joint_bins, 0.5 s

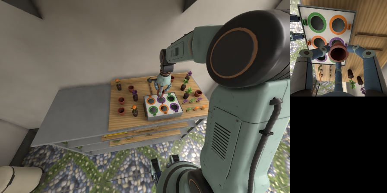R joints -2 17 101 1 53 25, 463 19 163, -1 2 -100, 91 -42 -2, 48, tips 0 -33 146, 27 16 146, -28 16 146. Torso joints 247. Base. Camera 48 198 668, 60 -10 -79, -16 -99 0

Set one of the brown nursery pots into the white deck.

132 136 137 128 111 126 61 128 128 128 128 128 128 128 128 128 128 128 128 128
